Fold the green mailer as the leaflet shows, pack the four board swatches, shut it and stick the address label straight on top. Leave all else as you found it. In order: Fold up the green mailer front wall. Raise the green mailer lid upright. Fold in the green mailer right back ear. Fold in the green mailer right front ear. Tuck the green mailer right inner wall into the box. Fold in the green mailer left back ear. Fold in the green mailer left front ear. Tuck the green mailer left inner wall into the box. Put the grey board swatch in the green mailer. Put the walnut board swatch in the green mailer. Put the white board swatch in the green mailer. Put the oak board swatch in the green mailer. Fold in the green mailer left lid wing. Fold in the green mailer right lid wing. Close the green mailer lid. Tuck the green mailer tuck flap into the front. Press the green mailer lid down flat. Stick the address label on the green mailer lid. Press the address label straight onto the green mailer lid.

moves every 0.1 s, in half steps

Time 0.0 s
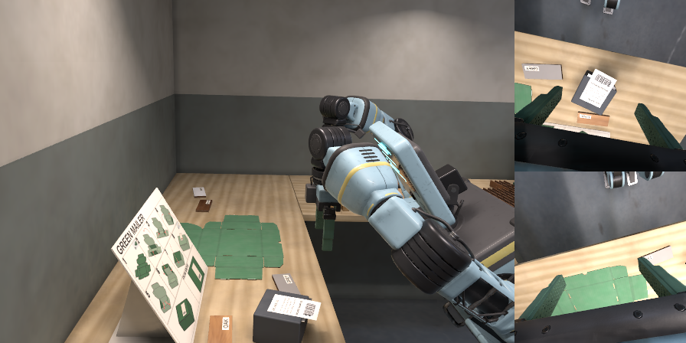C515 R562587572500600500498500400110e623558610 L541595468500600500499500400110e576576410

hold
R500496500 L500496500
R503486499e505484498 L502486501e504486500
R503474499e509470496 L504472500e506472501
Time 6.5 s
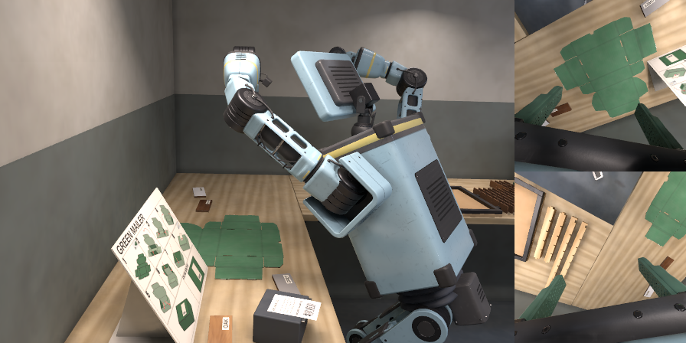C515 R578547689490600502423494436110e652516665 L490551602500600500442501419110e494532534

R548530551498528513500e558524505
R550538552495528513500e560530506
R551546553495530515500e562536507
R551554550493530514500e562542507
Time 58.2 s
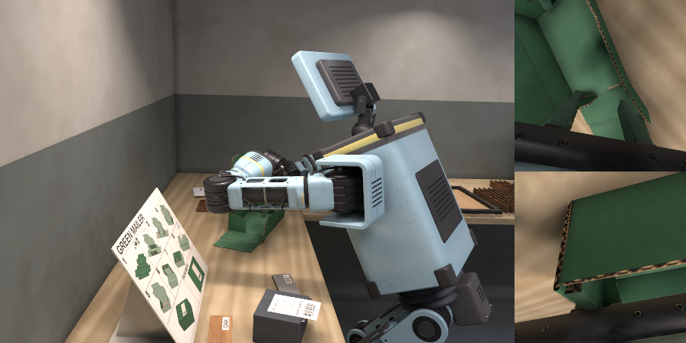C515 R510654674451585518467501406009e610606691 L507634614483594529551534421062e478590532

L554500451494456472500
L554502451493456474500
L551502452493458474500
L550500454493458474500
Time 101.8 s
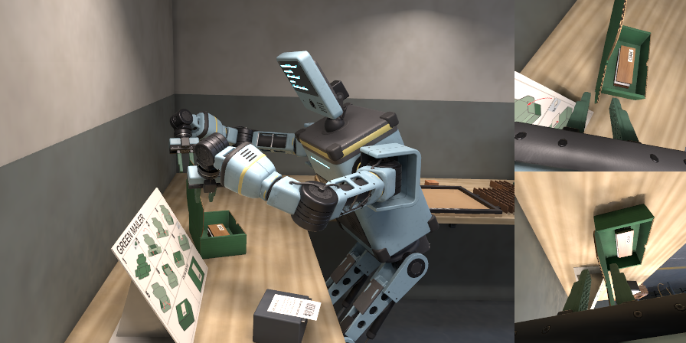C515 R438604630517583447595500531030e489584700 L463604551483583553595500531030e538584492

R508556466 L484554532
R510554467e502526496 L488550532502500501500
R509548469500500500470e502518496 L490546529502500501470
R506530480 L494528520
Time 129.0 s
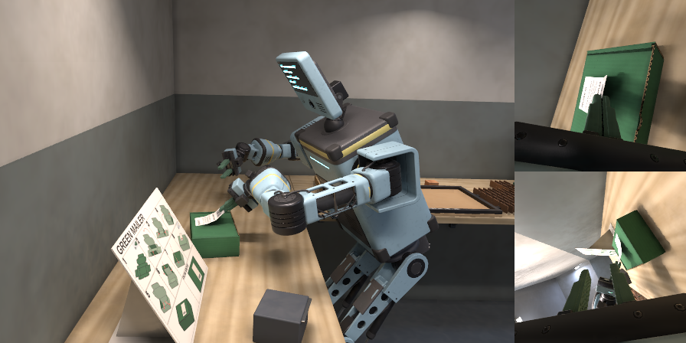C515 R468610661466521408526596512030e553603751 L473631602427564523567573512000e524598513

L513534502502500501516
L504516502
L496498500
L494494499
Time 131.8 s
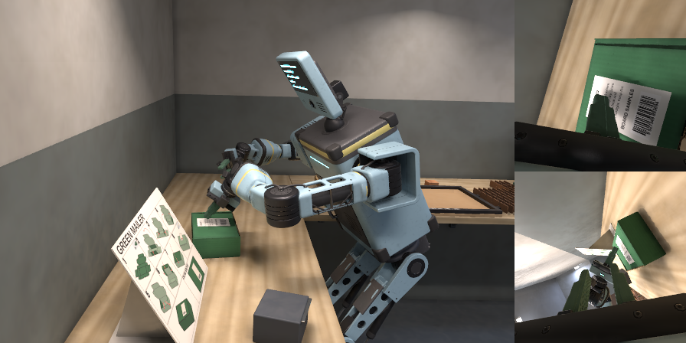C515 R468610661466521408526596512030e553603751 L459635599441579517581557515000e521595519

L501524503
L499514502
L500510500
L500506500
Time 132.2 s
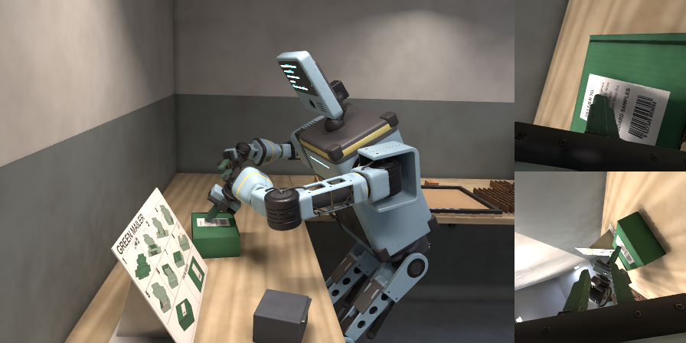C515 R468610661466521408526596512030e553603751 L459638599440578517580558515000e522596519

L500492500
L504476502
L526476506
L547494508
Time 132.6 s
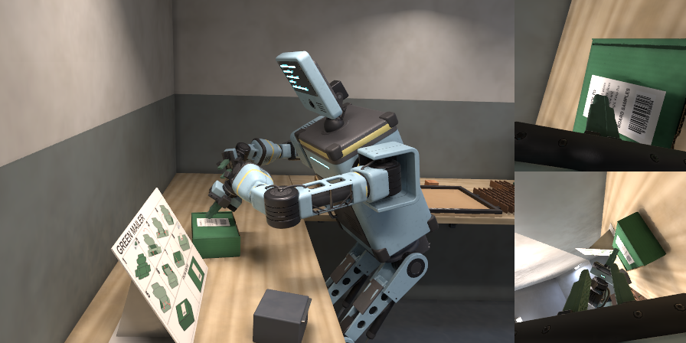C515 R468610661466521408526596512030e553603751 L462634600441579517581557515000e521594519

L536514505
L513524502
L500522500
L497514501
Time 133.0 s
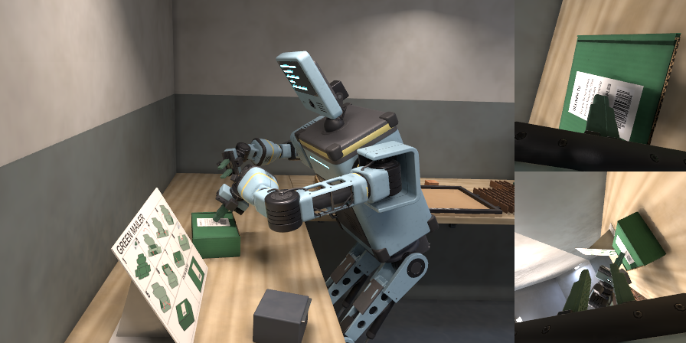C515 R468610661466521408526596512030e553603751 L466638600441579517581557515000e522597518

hold
L498506499
L500492500
L504476502
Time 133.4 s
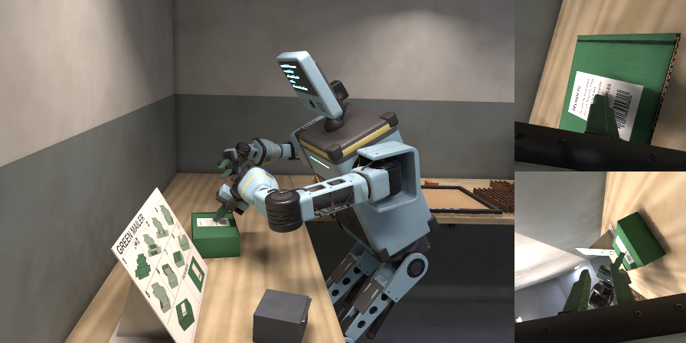C515 R468610661466521408526596512030e553603751 L466638600441579517581557515000e522597518

L524476506e496482498
L544492507
L534514504
L512524504
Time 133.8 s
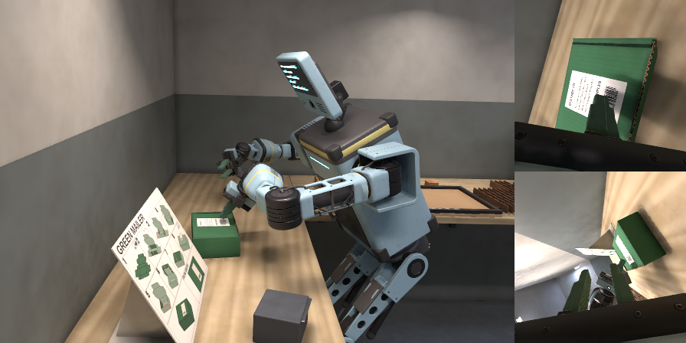C515 R468610661466521408526596512030e553603751 L473636602441579517580557515000e522595517

L500524500
L500514500
L500510500
L500506500501500498540
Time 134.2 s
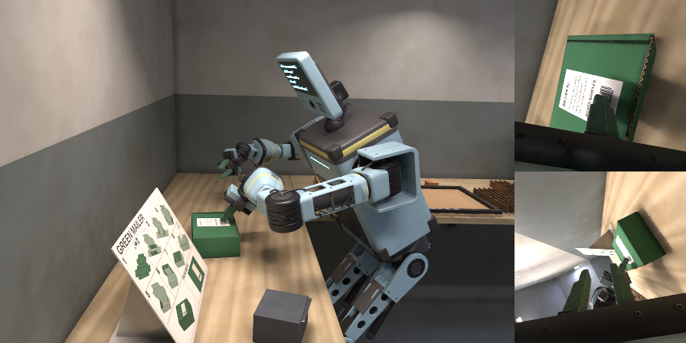C515 R468610661466521408526596512030e553603751 L473638602440578517580558515000e522597517

L501488498
L506468496
L525446490
L540428482
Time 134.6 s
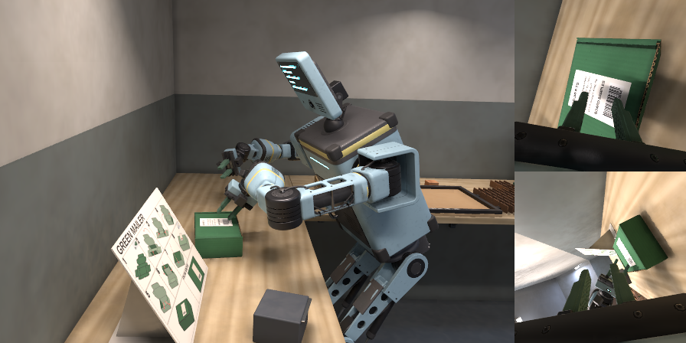C515 R468610661466521408526596512030e553603751 L475631601441579517581557515040e522594516

L548424477
L548426475
L548426475498500499500
L546430476e508450484
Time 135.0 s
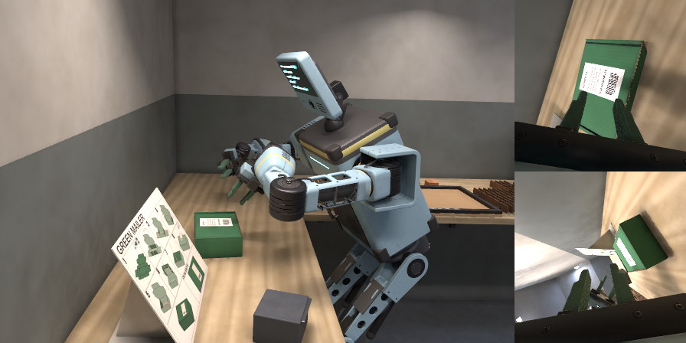C515 R468610661466521408526596512030e553603751 L486615596441579517581557515040e524585510

L530458486
L509486496
hold
hold
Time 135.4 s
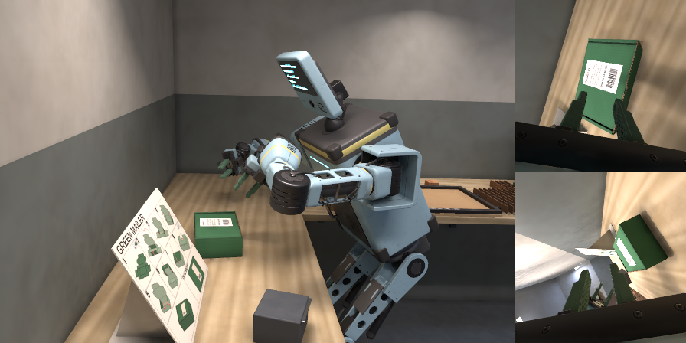C515 R468610661466521408526596512030e553603751 L490609594441579517581557515040e525581509

L484528510500500500460
L467558521500502500500
L459570524
L460568522499502502500
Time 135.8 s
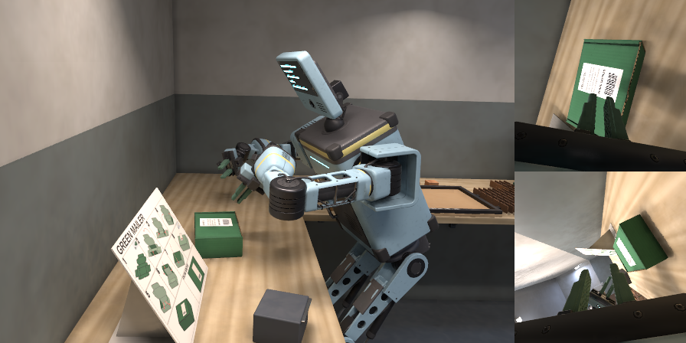C515 R468610661466521408526596512030e553603751 L484619597442579517581557514005e523587512

L464566522499504502500
L467564521
L479558514
L491548504
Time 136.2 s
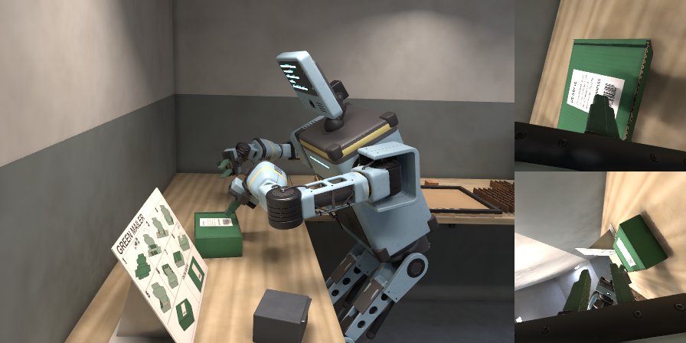C515 R468610661466521408526596512030e553603751 L477634601441579518581557512000e523595516

L498534499
L500524500
L500514500
hold
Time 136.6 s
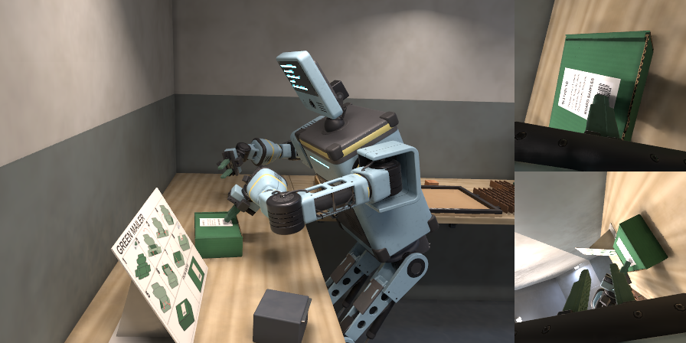C515 R468610661466521408526596512030e553603751 L477638601441578518580558513000e523598516

L500508500501500498500
hold
hold
L503486499
L506462492501500498540
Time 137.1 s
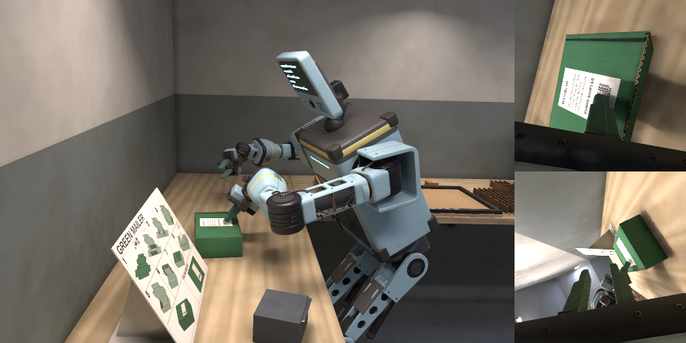C515 R468610661466521408526596512030e553603751 L477637601441579518581557513000e523597516

L521442472500500500540e507462470
L538436452500500500540e517458453
L548438441500500500537e527462442
L550440438e534464439
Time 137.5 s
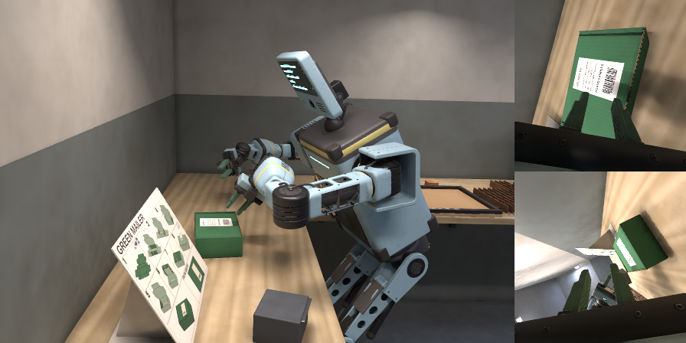C515 R468610661466521408526596512030e553603751 L484624592441579519581558513042e527589506

L550442438
L549442440
L549442440498500499500
L547444443
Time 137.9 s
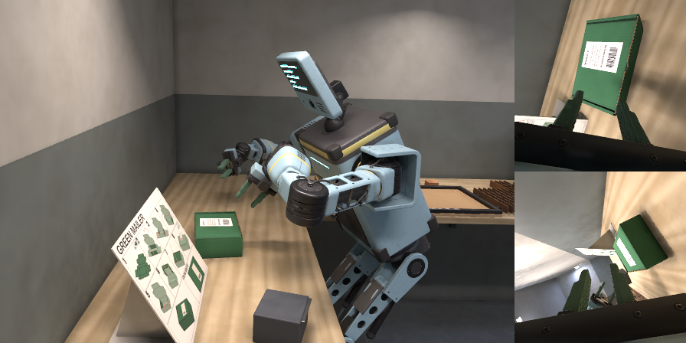C515 R468610661466520408526596512030e553603751 L495611579441579519581558513050e536582494

L530466464
hold
L500500500
hold
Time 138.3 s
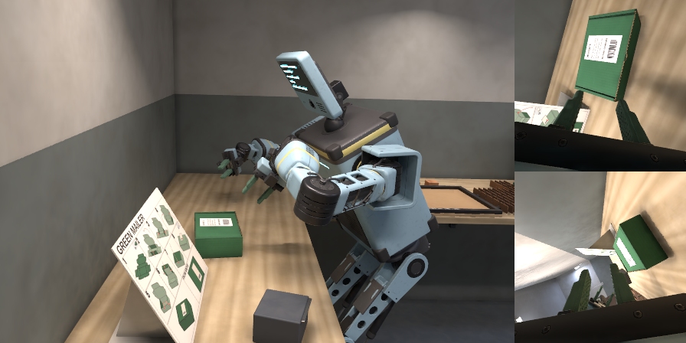C515 R468610661466521408526596512030e553603751 L499607574441579518581557513050e540580490

hold
hold
hold
hold
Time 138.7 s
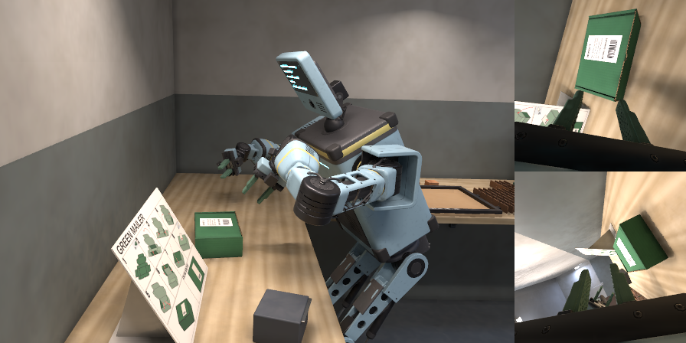C515 R468610661466521408526596512030e553603751 L499607574441579518581557513050e539579490

hold
hold
hold
hold
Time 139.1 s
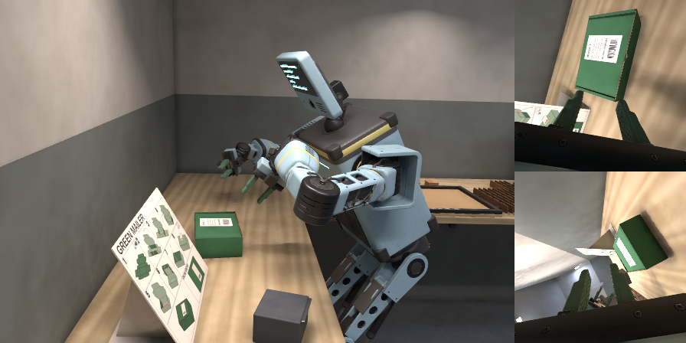C515 R468610661466521408526596512030e553603751 L499607574441579518581557513050e539579490

done
